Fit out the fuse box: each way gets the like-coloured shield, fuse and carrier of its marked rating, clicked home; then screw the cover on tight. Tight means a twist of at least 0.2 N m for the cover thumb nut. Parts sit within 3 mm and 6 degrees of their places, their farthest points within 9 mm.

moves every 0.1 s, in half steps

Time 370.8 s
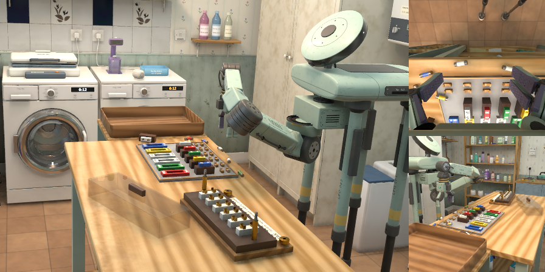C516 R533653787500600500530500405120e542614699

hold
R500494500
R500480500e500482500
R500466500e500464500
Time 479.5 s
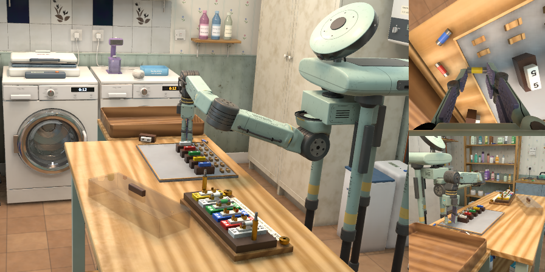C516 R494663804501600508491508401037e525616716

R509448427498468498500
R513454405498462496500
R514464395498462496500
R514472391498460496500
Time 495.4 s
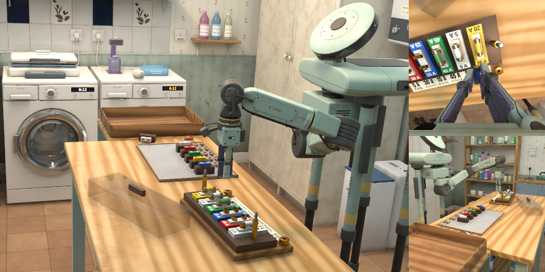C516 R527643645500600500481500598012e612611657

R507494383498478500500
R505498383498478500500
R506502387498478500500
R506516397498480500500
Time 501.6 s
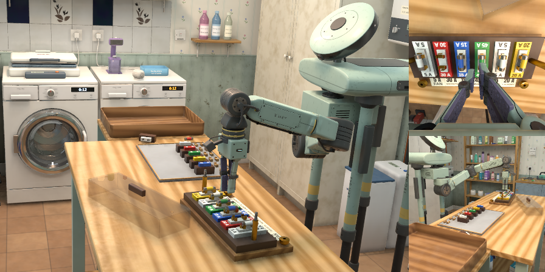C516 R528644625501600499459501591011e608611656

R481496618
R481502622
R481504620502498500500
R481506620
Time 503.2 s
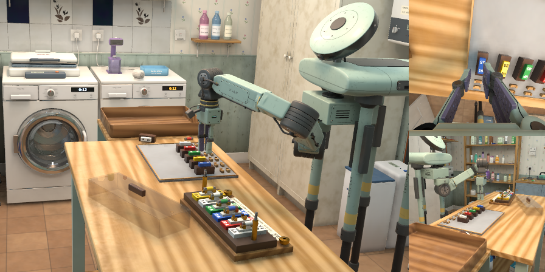C516 R512648723500600499456501590024e578604665

R481508618e405508541
R481506620e404506551
R481506620502498500500e408502561
R479506620e409504567
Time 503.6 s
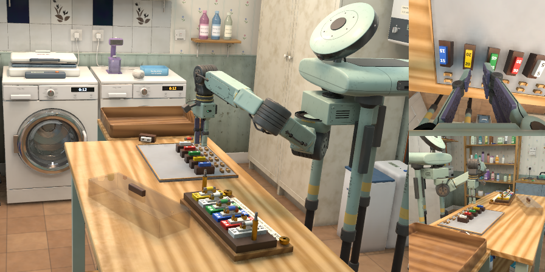C516 R508649747501600500456501590024e559605675

R479506620e409512573
R481508620e418506580
R481508620500498502500e430494589
R481506618e433506591
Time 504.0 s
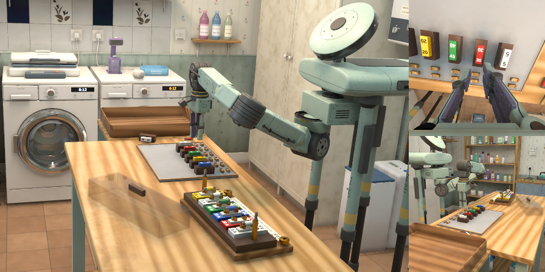C516 R504651772501600499455501589024e541605692

R481506618e431522595
R479508620e439518601
R481508618e454504606
R481508618502498502500
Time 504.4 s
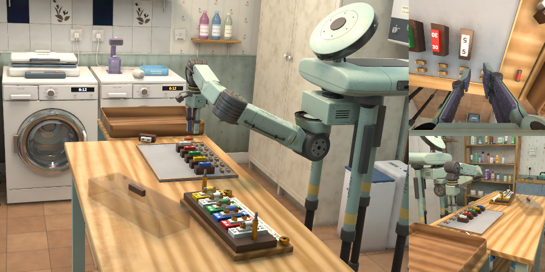C516 R500652796501600499454501589024e529608713

R481514618
R480520614
R482530604
R482540588
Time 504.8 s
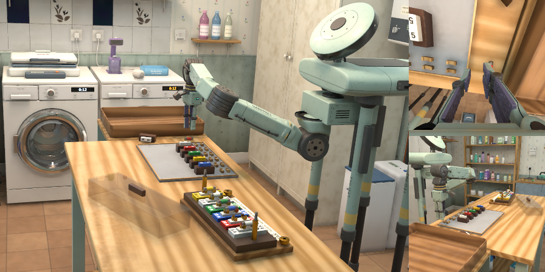C516 R496656819501600499453501589024e524610735

R488542555
R494538523
R498522502502498502500
hold
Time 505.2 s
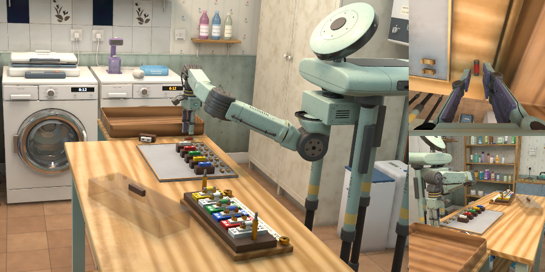C516 R495663827500600500453500588024e522613742

R498500498
hold
hold
hold
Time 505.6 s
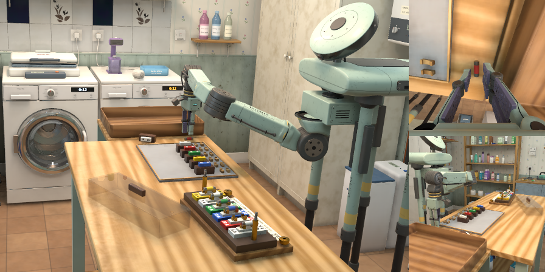C516 R495663827500600500453500588024e522613741

R502514498498500500500
R502528498
R500534500
R500528500
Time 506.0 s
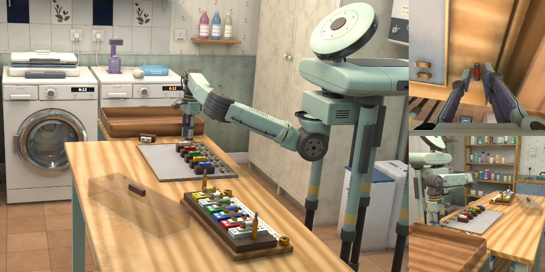C516 R495668826500600499453500588024e522615741

R502516500
hold
R500500500
R500500500500500500482
hold
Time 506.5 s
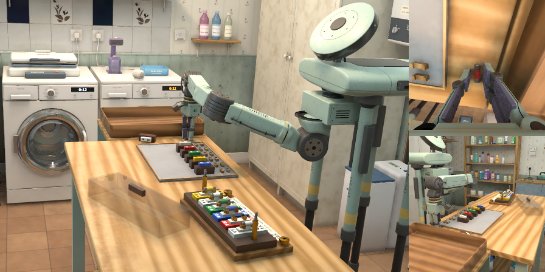C516 R495670826500600499453500588023e521616741

hold
hold
hold
hold
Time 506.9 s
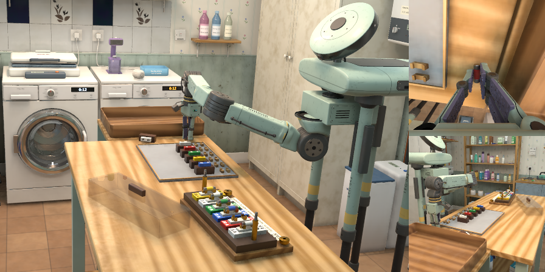C516 R495670826500600499453500588013e521616741

hold
hold
R500498500
R500486500
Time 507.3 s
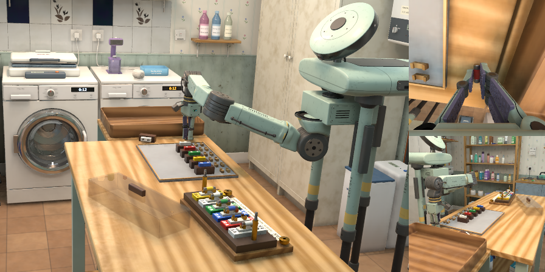C516 R495670826500600499453500588012e521616741

R500472494
R504456470
R510448441
R516452413500502500500e514480417
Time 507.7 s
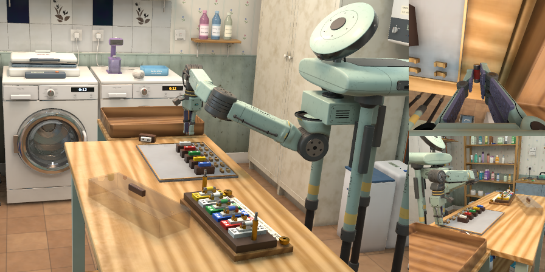C516 R496660819499600500453500588012e523611735

R518464398
R518476388
R520482388
R521488384
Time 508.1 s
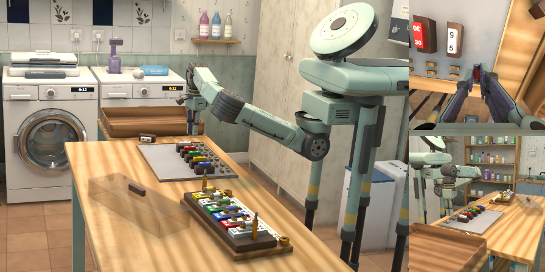C516 R501656796499600500454499589012e528609714

R520490386500502498500
R518492386
R519492384e549514406
R519492384
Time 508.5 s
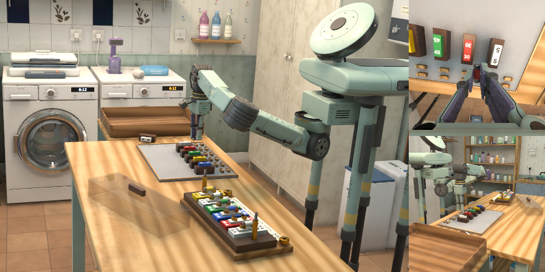C516 R505654773499600500454499589012e538610693

R520492386
R520492386498502498500
R520492386
R519492384e569526429
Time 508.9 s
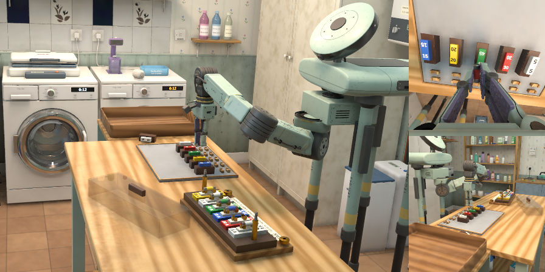C516 R509652750499600500455500589012e552613676

R519490384e583510434
R519490382e594496441
R520490386e590500449
R520492388500502498500e591498457
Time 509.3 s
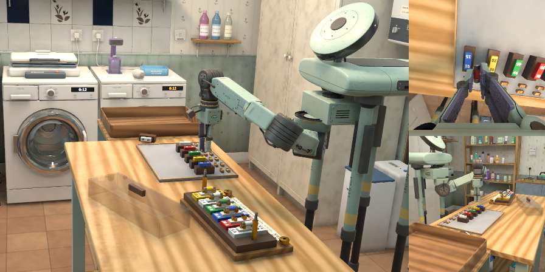C516 R513650726500600500455500589012e570614664

R520492386e594492465
R519490384e590494471
R520492386e589488481
R520492386498502500500e583494484
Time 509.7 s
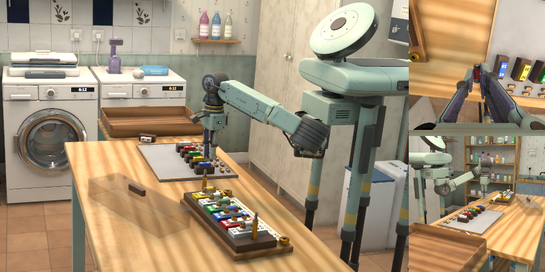C516 R517648703500600500456500590012e588614657

R519490384e573502487
R521490384e572492495
R520492388e562488499
R520490388
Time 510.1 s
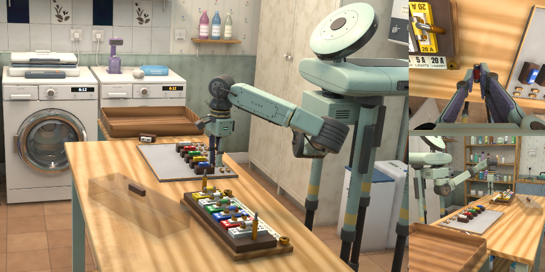C516 R522646679500600500457500590012e603612656

R518492388
R519494384500502500500e538488505
R518492388e533482508
R520488388
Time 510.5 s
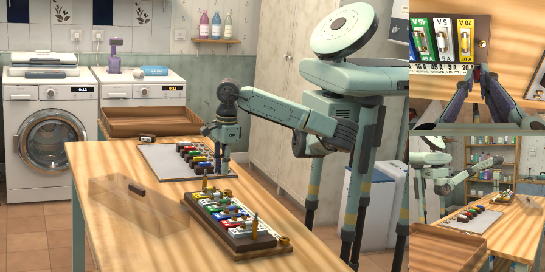C516 R526644656500600501458499591012e611611656

R520490386
R518494388498502500500
R518492388
R520492386
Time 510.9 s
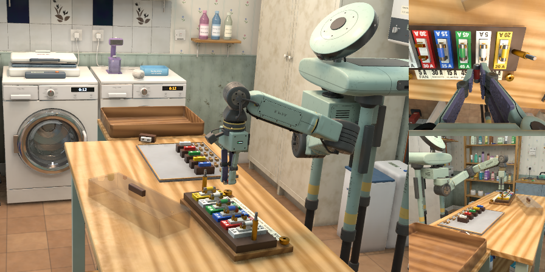C516 R530643633500600501459499591012e612613656

R518496388
R517502384
R518506386
R515520401498502498500
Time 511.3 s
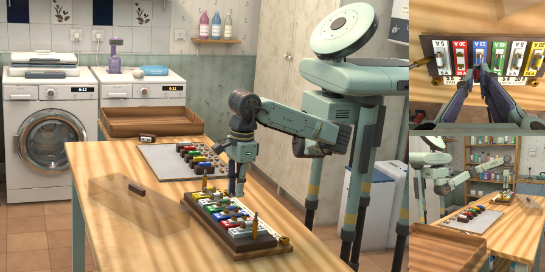C516 R535643610500600501459499591012e606614655

R510530421
R505536454
R501534480
R498522498
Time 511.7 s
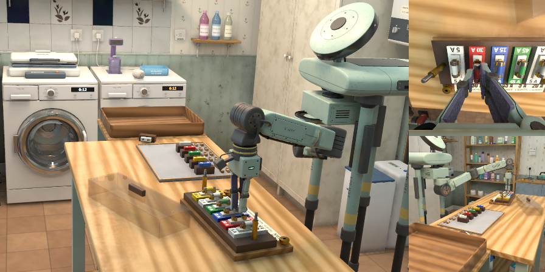C516 R536650601501600500459500591012e602617654

hold
hold
R498500500
hold
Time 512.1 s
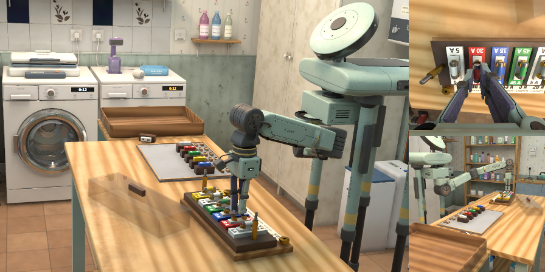C516 R536650601501600500459500591012e603617654

R500506502500504500500
R500510502500506500500
R500514502
R498514500500500502510
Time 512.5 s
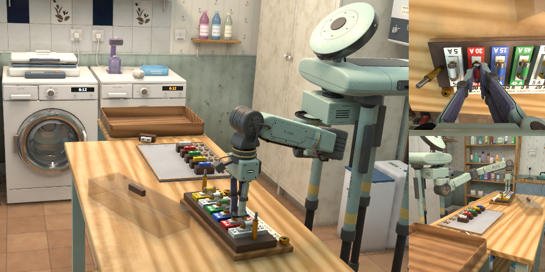C516 R536652601501600500462500592012e604618654

R500510500500500502505
hold
hold
R498498500
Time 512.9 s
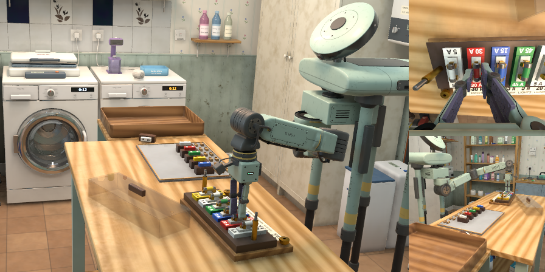C516 R536653601500600500462500592017e605619653

R500492500
R500484500
R500484500
R500492500
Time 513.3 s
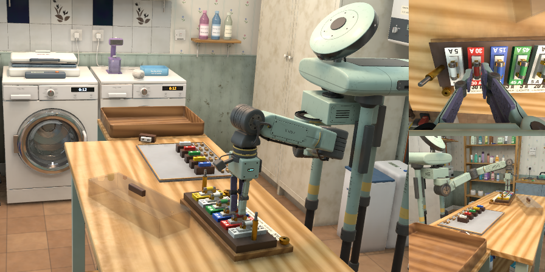C516 R536651601500600500462500592017e604618654

hold
R500500498500500498490
hold
R500500500
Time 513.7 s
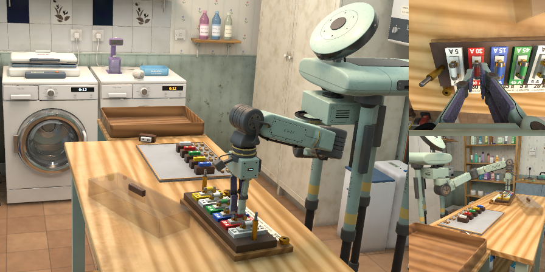C516 R536651601501600500462500592009e603618654

hold
hold
hold
R500502500
R500510500
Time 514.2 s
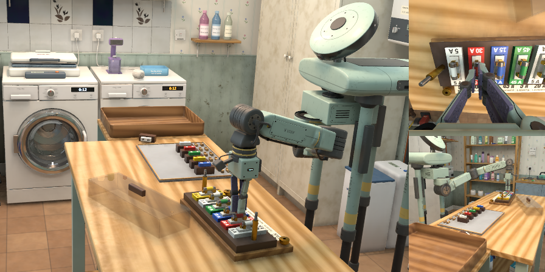C516 R536651601501600500462500592004e603618654

R500518500
R500524500
R500526500
R500526500500500500497
